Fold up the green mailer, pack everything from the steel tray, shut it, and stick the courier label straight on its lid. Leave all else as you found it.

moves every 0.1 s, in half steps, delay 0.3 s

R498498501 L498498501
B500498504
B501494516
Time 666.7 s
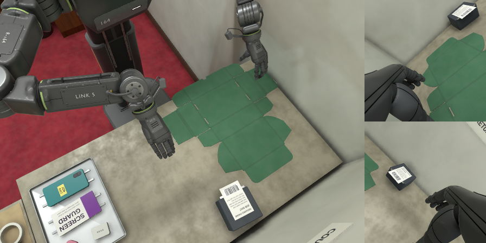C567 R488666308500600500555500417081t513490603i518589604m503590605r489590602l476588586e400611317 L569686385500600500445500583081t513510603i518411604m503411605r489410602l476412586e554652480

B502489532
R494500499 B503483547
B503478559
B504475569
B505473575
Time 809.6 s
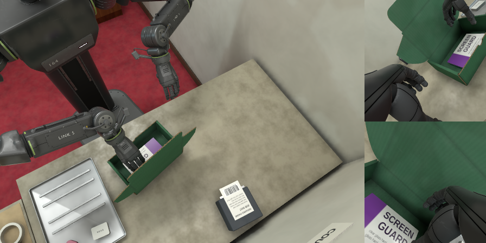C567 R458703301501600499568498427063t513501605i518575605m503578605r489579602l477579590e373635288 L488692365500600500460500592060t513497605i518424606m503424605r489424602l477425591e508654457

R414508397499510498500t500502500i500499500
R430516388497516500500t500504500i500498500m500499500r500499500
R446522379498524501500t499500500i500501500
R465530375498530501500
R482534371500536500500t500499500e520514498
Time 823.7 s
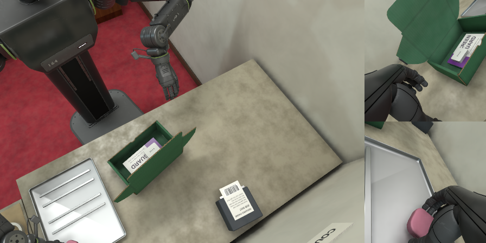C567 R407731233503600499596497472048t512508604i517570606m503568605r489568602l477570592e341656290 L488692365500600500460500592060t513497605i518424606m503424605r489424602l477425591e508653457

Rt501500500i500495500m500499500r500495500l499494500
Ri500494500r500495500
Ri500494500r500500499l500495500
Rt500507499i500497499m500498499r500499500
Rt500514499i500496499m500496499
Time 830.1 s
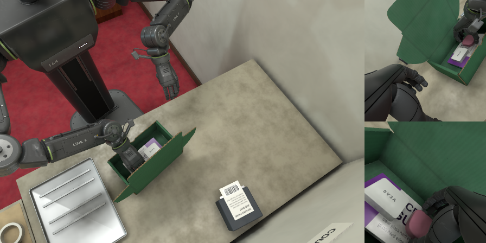C567 R463726305503600496568495427053t512506605i518572605m503572605r490572603l477574592e384649292 L488692365500600500460500592060t513497605i518424606m503424605r489424602l477425591e508654457

R463372531497492500500e469402495
R446392541496488498500e462408498
R451430538
R469464522500494500500
hold
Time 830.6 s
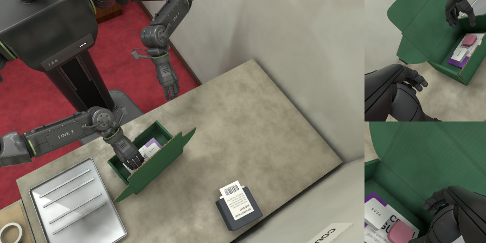C567 R459701308504600495569494428053t512506605i518572605m503572605r490572603l477574592e378631290 L488692365500600500460500592060t513497605i518424606m503424605r489424602l477425591e508653457

hold
hold
hold
B496502497
B486509489
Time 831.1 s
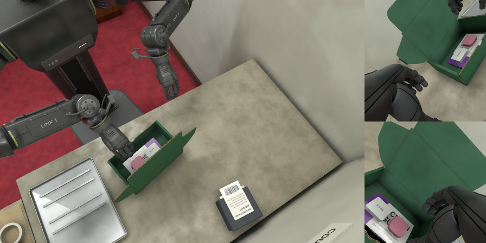C567 R455694311505600495572493431053t512506605i518572605m503572605r490572603l477574592e375627290 L488692365500600500460500592060t513497605i518424606m503424605r489424602l477425591e508653457

B473517479
B466522474
B468520476
B479513484
hold
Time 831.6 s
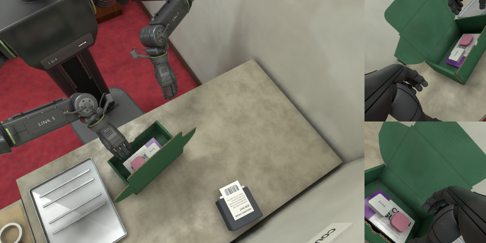C567 R449695316504600495569494428053t512506605i518572605m503572605r490572603l477574592e368627301 L485692368500600500463500593060t513497605i518424606m503424605r489424602l477425591e509653461

hold
hold
hold
hold
hold
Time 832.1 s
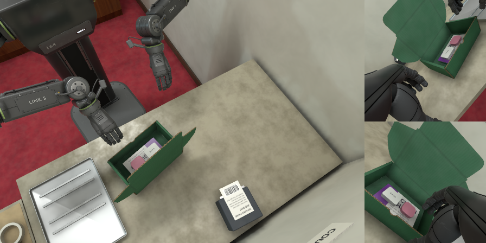C567 R444695322504600495567493426053t512506605i518572605m503572605r490572603l477574592e364627307 L482692373500600500467500594060t513497605i518424606m503424605r489424602l477425591e509654463

hold
hold
hold
hold
hold
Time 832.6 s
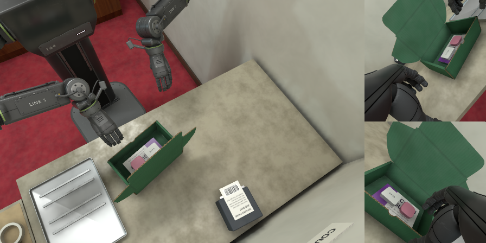C567 R444694323504600495567493426053t512506605i518572605m503572605r490572603l477574592e364627307 L482692374500600500467500594060t513497605i518424606m503424605r489424602l477425591e509653464

hold
Rt501501500
Rt514507500i500508499m500503500
Rt537527494i502523495m500514500r499509500l499502499
Rt546547481i503538485m500534497r498524497l496509496
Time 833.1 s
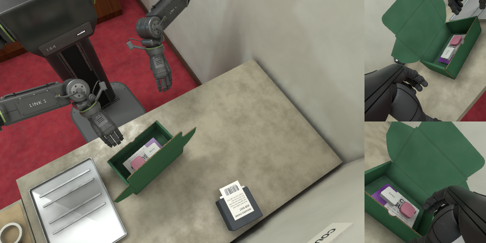C567 R444694323504600495567493426053t512506605i518572605m503572605r490572603l477574592e364627307 L482692374500600500467500594060t513497605i518424606m503424605r489424602l477425591e509653464

Rt531560466i504535482m501548485r497540486l492521488
Rt500559462m501541480r497536482l491525482
Rt488538474i501510492r498521486l494518486
Rt487518488i501507493r499509493
Rt492506497m500503497r499504496l499504496
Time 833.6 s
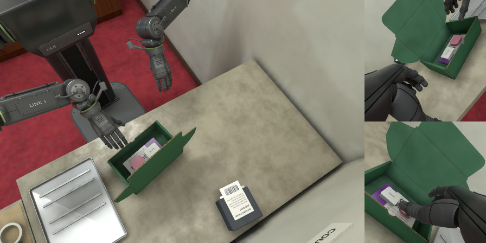C567 R444694323504600495567493426042t563558582i521611591m503614599r487604596l471589585e364627307 L482692374500600500467500594060t513497605i518424606m503424605r489424602l477425591e509653464

Rt496503499r499504497
Rr500503497l499502498 Lt514494501i500493498m500497500r500499500
Rl500501498 Lt537472495i501481495m500487500r500492499l499497499
Lt547451481i503464484m500467495r499479496l496490496
Rr500499500 Lt532436466i504467482m500459488r497463486l492480489
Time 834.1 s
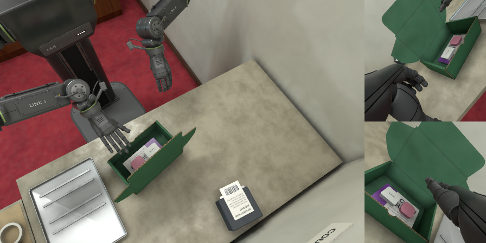C567 R444694323504600495567493426025t548587563i523620582m504629586r485621583l467603572e364627307 L482692374500600500467500594060t513497605i518424606m503424605r489424602l477425591e509653464

Rr500499500 Lt500439462m500467485r497467485l491477484
Rr500499500l499501498 Lt487460474i502491492m500482488l494485487
Rr499504495 Lt485481488i501494494m500491492r499492493l497493493
Lt492493496i500495495m500494494r499495494
R500490500 L500498497500496503500t495497499i500497496m501496496l499497496
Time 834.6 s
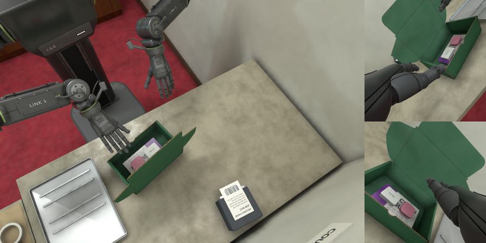C567 R444694323504600495567493426025t547587562i523620582m504629586r486618587l467602573e364627307 L482692374500600500467500594030t559425570i522385587m503380594r486386589l469403579e509653464

R514448495499496498500 L512490479498480518500l499498497
R529400489499490498500l500502498 L529482458496462540500
R543362484499486498500r500499500e494430516 L541476444494446553500t501500500r500499500
R551354478498486497500r500502497e499428520 L546474438493440559500
R568374461495488493500l500501498e517446520 L546474438493438559500
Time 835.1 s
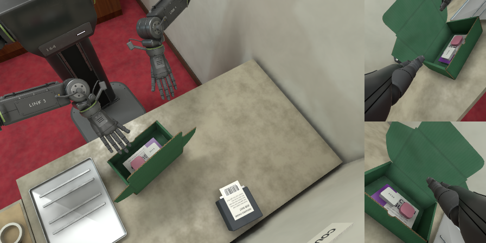C567 R446690322505600494567493426025t547587562i523620582m504629586r485619585l467602574e363624308 L483691372494600499462498592025t547413563i522380581m504372586r485379582l467397572e510654462

R583408441493492490500l500501498e533474516 L545474439494440561500t499500500r500500499
R596460417488496486500e550508508 L545476439493440559500t499499500r500501500
R596498407486498483500l500501498e557530504 L542476438493440559500
R568518427488500486500e543530501 L542478438493438559500t500499500r500501500
Re524520500 L540478439493438559500t499500500r500501500
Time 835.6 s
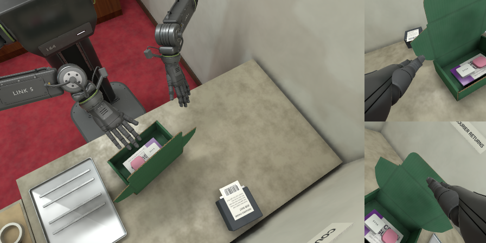C567 R460665314508599492573489433025t547587562i523620582m504629586r485619586l467603573e367614311 L492686359456588485431477569025t548414563i522380581m504372586r485379583l467397572e510656454

Rl499501498 L539476441493438559500t501500500r500497496
R497500500498500497500 L537476442493438559500t499499500
L536478440493438559500
L535480443493442556500
L523486459496458540500t501500500
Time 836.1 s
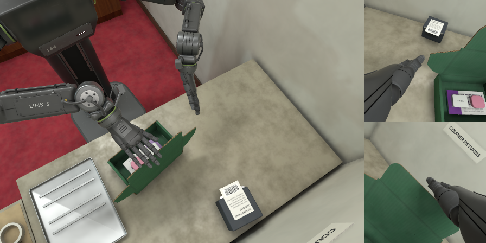C567 R471666303515598486572480434025t547587562i523620582m504629586r485619585l467602574e373618311 L501681344435562456424447537025t548413562i522380581m504372586r486382586l467397572e510659446

L511492480498478521500t499500500r500501500
Lt499500500r499498497
Lt500500501
Lt499499500
Lt501500500r500497496
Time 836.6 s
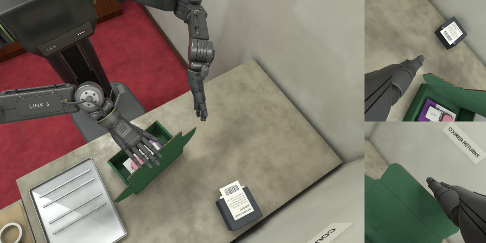C567 R471666303515598486572479434025t547587562i523620582m504629586r485619585l467601574e373618311 L506677335437540434436425516025t548413562i522380581m504372586r486382586l467397572e510661441

hold
L497498500t498500500
L496496498t499500500
hold
hold
hold
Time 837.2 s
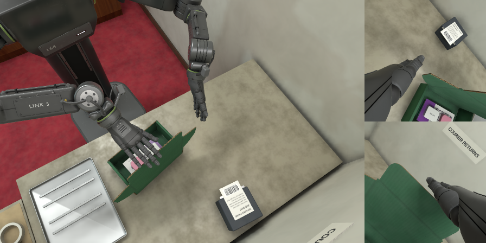C567 R471666303515598486572479434025t547587562i523620582m504629586r485619585l467601574e373618311 L506677335437540434436425516024t546413562i522380581m504372586r485381586l467397572e510661441

R488514511499500498500
R481528521498500497500 L498500504
R476532525
R476524525 L497498502
R476520525499500498500
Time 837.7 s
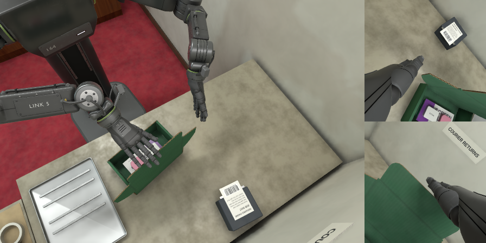C567 R470668304516598486572478434025t547587562i523620582m504629586r485619585l467601574e372619311 L506677334437540434436425516025t547413562i522380581m504372586r486381585l467397572e510661441

R474520526498500497500r500501498 L497498500
R473526527497500495500r500501498
R471532528495500493500i500499501m500499501
R471542528494500495500m500499501r500499500e490522493
R474552526493500493500m500499501r500497503e498528494
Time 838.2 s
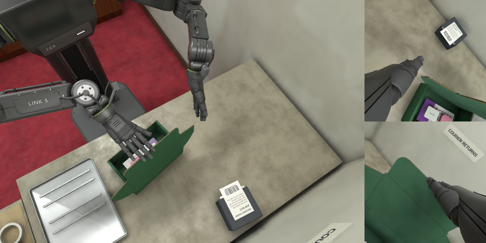C567 R465672310520596482571474435026t547587562i523622580m504630585r485623581l467601574e369621309 L506677335437540434436425516025t547413562i522380581m504372586r485381585l467397572e510661441

R476564522491500491500i500497504r499497503e500538493
R483574517492500489500r499496503e500550490
R489582508493500490500i500494507m500497504r499495504l500502498e507556493
R496586501493500490500i499492509
R500574497492500489500m500496504l500502498
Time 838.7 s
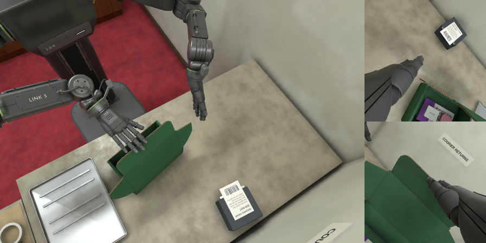C567 R460679315530591472567459439029t547587562i523625575m504633581r485626576l466602574e367627308 L506676335437540433436425516025t547413562i522380581m504372586r485381585l467397572e510662440

R500562500490500485500r500496502
R502558496487498485500m500497503r500497502 Lr500501500
R505552494487498485500i500497504m500497504 Lr500498497
R504520495493500493500i500497504m500496504r500498502l500501498e508516501
R498478501502500503500i500497504m500497503r500499502l500502497
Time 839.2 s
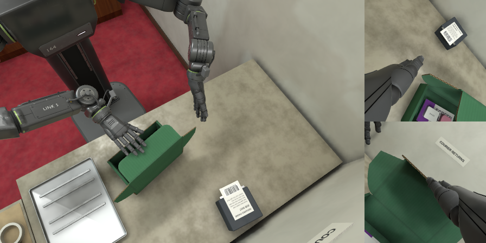C567 R461693315539585464562447443025t547587562i522621580m504629585r485621580l467603573e369640307 L506677335437540433436425516025t547413562i522380581m504372586r486381586l467397572e510662441

R493436505513500515500i500496504m500497503r501499503l500501498
R493414505521500522500i500498503m500497503r501500501l500501499e483418500
R499400498523500525500m500500501r501500502e483408504
R503398490525502521500i499499501m500502498e484412509
R494412475540508504500i499500500m500503497r500500501l499501498e460446502
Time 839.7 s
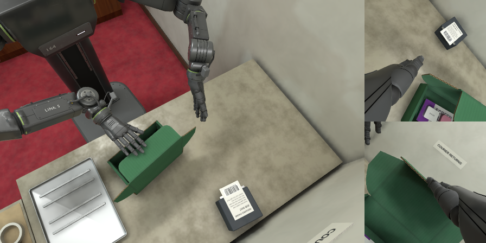C567 R461689314537586466564449442022t547587562i523618584m504626588r485619583l467603572e368636307 L506677334437540434436425516025t547413562i522380581m504372586r486381585l467397572e510661441

R482434461557516484500i500499500r500502498e434484493
R472452451570524470500i500501498e415512487
R469460446575528464500i501503497l500501499e416526489
R468464444575528464500l500501499e419526494
R469466446575528464500e424526497 L499500498
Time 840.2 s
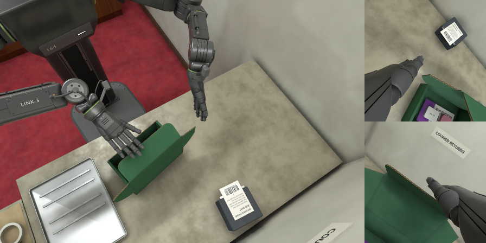C567 R460672310536593493560471425022t547587562i522615587m504629586r486621582l466603572e358625307 L506677335437540434436425516025t547413562i522380581m504372586r486381585l467397572e510661441

R470466448575528464500i500500499l500501498e431528500 L503510480500502500500
R470468448575530464500i500500499e438524502 L507522458
R471472445576530466500i500502497 L510532439500504500500
R470480440577530470500l500501499 L510536431
R472490434579528476500l500501499 L512538430499504498500
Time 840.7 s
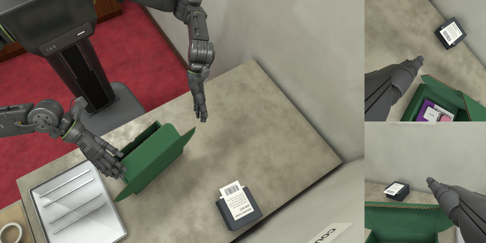C567 R454664300561573530538506408024t547587562i522618584m504629586r486622582l466603572e342631306 L507678332436540434436425517025t547413562i522380581m504372586r486381585l467397572e509662438

R477506426579526483500 L511536433499504498500
R488538410573518502500l500501498 L511536433499504498500
R501570401564508521500 L511534436
R523598405549498531500 L509526454r500501500
R548612422536492533500l500501499 L505512477500500500500r500498497
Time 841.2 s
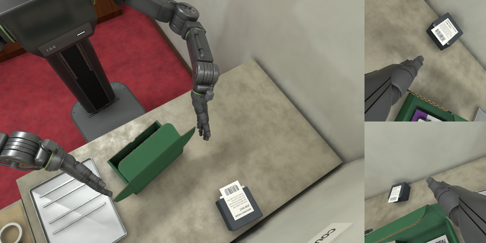C567 R450663285578540548524552418025t547587562i523621581m504629586r486622582l467604571e337637306 L509686317434539436437425519025t547413562i522380581m504372586r486381585l467397572e505665423

R577614453520492525500
R593604478509494513500
R575572498502496506500l499501498
R541538503
hold
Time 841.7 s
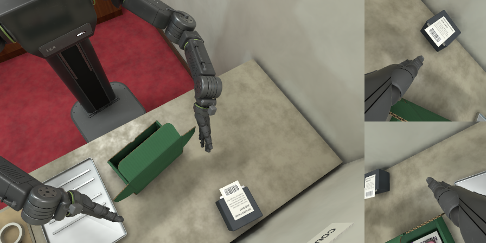C567 R460684269569539561515575436025t547587562i523621581m504629586r486622582l467604571e367647307 L511689311433540437437425519025t547413562i522380581m504372586r486381586l467397572e503665416

Rl500501499
Rl500501499
hold
Rl500501498 L498500501
R499498506
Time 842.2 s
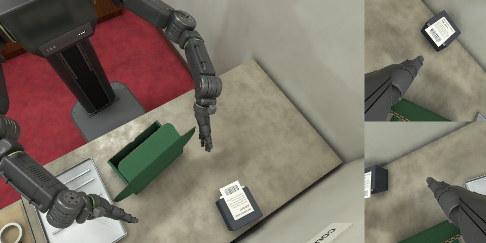C567 R465689269568540562514575436025t547587562i523621581m504629586r486622582l466603572e376649309 L510689311433540437437425519025t547413562i522380581m504372586r486381585l467397572e503665417

R499498508 L500500503
Rl500501499
Rl500501499
hold
Rl500501498
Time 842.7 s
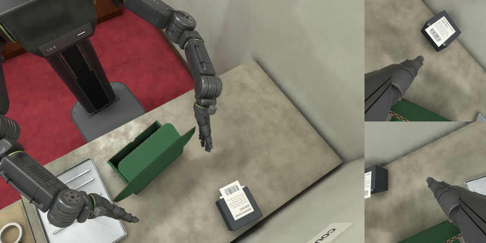C567 R466689270568540562514575435025t547587562i523621581m504629586r486622582l467603572e375649309 L511690311433540437437425519025t547413562i522380581m504372586r486381585l467397572e503665417

hold
hold
R498496518l500501499 L483498500
R500496532500502500500 L468498500e501498502
R497496537500504500500 L463498504
R490498534499506498500l499501498 L468496510499498498500
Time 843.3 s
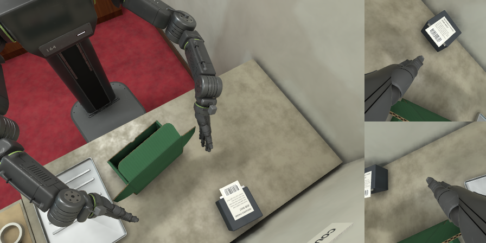C567 R466690270568540562514575435025t547587562i523621581m504629586r486622582l467603572e375649309 L510690311433539437437425519025t547413562i522380581m504372586r486381585l467397572e503665417

R485498530499508498500l499500500e460492489 L472496515499494498500r500501500
R484496533498510497500e457490489 L470496516496490498500r499498497
R486496535495512493500e451484490 L467496516495486496500
R489494540494514492500 L462496515491484494500
R495494545492516489500l501500500 L455494510488484494500
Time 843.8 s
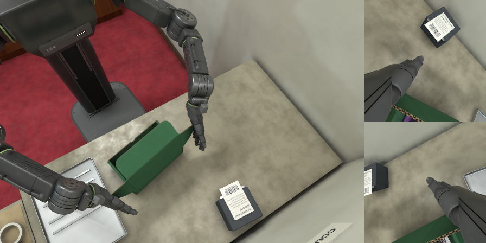C567 R464689276571540558512574434025t547587562i523621581m504629586r486622582l466604571e365647307 L504689313436540435436426518025t547413562i522380581m504372586r486382587l466396571e504666421

R501492546491518487500l501499501 L452492505485482493500r500497496
R505492545488520484500l501499500 L454492498483482490500l500501502
R510492542487518482500 L458492493482482488500
R516492540486518483500l500500498 L459492487482482488500
R521494537488518486500l500501498 L462492481485482489500l501501501
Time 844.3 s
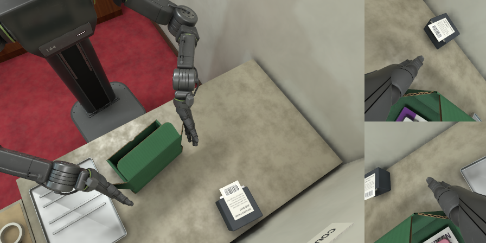C567 R463688284580538546509569428025t547587562i523621581m504629586r486622582l467602573e355643305 L497688315446538424430431515025t547413562i522380581m504372586r485381585l466397571e505669426

R523496533491518491500l500501497 L467496477489482491500
R521498529494516492500l499501497 L472500481491482494500
R504506534488512486500l499502496 L468506500486488488500l500500499
R484512543481506480500l499502496e463568504 L460512523480494482500t499500500
R468520552473502475500l499502495e444598511 L451520538473498475500r499499498l500501501
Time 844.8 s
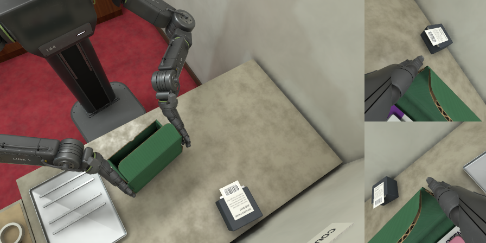C567 R467687290588534533505562422025t547587562i523621581m504629586r486622582l467603572e355641305 L490687311459534415422438512025t547413562i522380581m504372586r486380584l467396571e502673424

R464526553471500474500l499503494e442612519 L450528543471500474500r498499498e470568551
R465534552469498473500t498499503r499499501l499502496e445618529 L450534540471502474500t501501502r498499498e457582550
R468540548470498475500l500501498e449616539 L453540538473504473500t500501502r498499498e444588552
R468548545466492480500t497499504e452610546 L458548537476508470500t498500503r498499497e442582556
R469552542462486485500l500500499e455600551 L461554535482516464500t499501503r499499497e450562558
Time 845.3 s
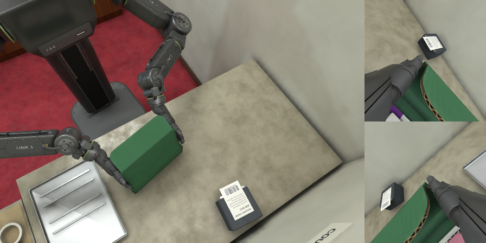C567 R461691298594525525511546412024t548588560i523621581m504629586r486622581l466605570e344658308 L483691318467525409413455519024t547412561i522380581m504372586r486379583l467397572e498684432

R471558535457480494500t496499504e462584549 L467560533491520460500r499499496e469538549
R476562529455476502500t495499505l500501499e468570545 L473562527499524457500t496500504r500499498
R482562523455478510500l500501499e478552535 L478562521506522457500
R487558519459480515500e489536525 L483558517511520457500t494500505r501500500
R492550516461486518500l499501498 L485550510514516461500
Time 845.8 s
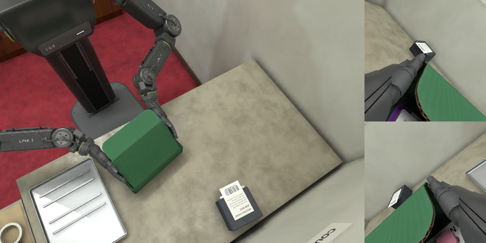C567 R453701305594523527523519405024t547588560i523621581m504629586r485622582l467603572e333678317 L476701326465523409407481531025t550413560i522380581m504372586r484379582l467397572e490695445

R494538512472490515500t501496506 L490538510514510471500
R484498492502502503500t501496506 L509502516504498502500t499503505
R470456475536512492500t503495506l500501499e470478496 L527460527494488533500t500503506
R450406472551518488500t504496505l500501499 L531412544493484549500t502504505
R437374484547514496500t504499500 L526382560498486546500t504502500e549434544
